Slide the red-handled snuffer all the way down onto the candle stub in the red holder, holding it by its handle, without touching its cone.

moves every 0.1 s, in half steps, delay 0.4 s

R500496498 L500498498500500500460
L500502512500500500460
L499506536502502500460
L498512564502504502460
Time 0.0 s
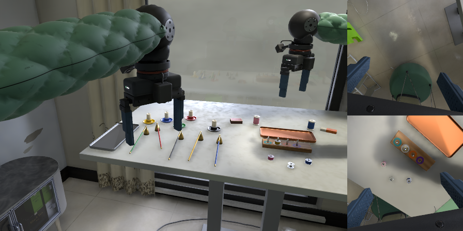C521 R600559452500600500582500557110e725522438 L489559372500600500582500557110e436522259

L499518585504508502465
R500498498 L499522599506510503500e514504591
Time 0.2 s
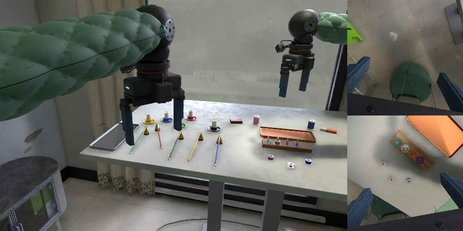C521 R600559452500600500582500557110e725522438 L489560373500600500582500557102e437522260

L497526602506510503500e518504593
L498526609507512505500
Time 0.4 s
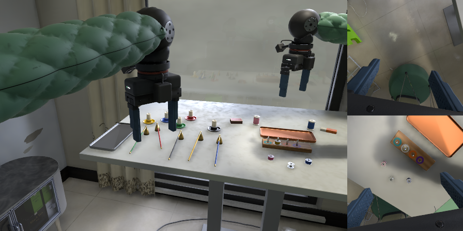C521 R600559452500600500582500557110e725522438 L489561380500600500583500556062e437522265

L498530611509516505500
L496532606511518506500
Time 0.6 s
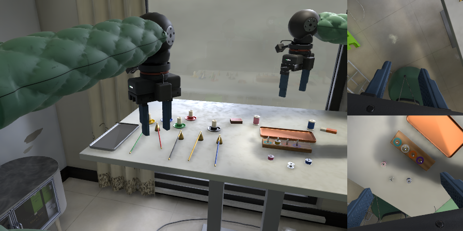C521 R600559452500600500582500557110e725522438 L489564390499600502585500553045e438522274

L496536606511518506500e527520588
L496536606511518506500
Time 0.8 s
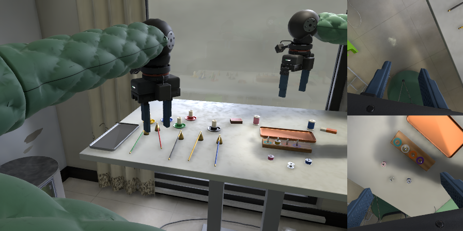C521 R600559452500600500582500557110e725522438 L488567402498600504587500549045e441523283

L498540609512520504500
L496544606514522504500
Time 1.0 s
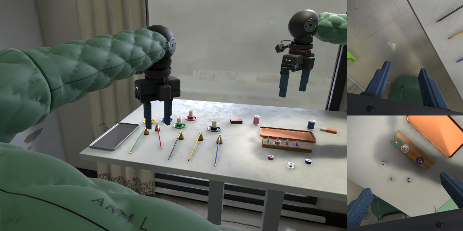C521 R600559452500600500582500557110e725522438 L488570413496600507590500544045e443525292

L496548604516522504500e531538575
L498548595514522504500
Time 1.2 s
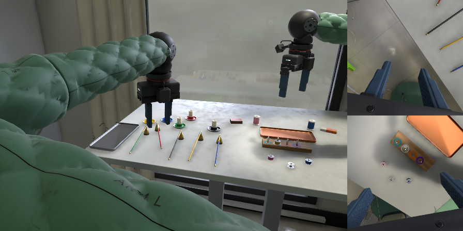C521 R600559452500600500582500557110e725522438 L488574424495599510593500538045e446526300

L498552591514520504500
L498550576512516504500
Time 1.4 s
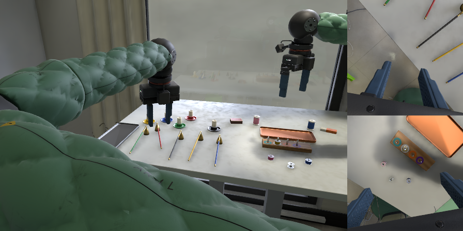C521 R600559452500600500582500557110e725522438 L488579436496599515595500530045e448530308

L498544558510512503500
L498526534506508501500
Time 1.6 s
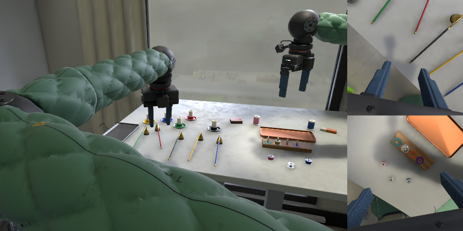C521 R600559452500600500582500557110e725521438 L488584446496598519597500523045e451532314

L498510514
hold
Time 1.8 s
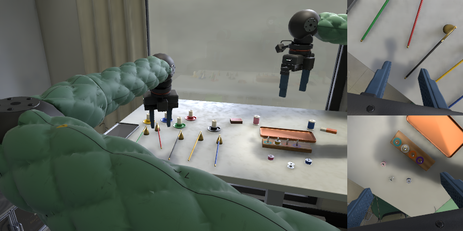C521 R600559452500600500582500557110e725522438 L488590455496597523599500517045e454537320

hold
hold
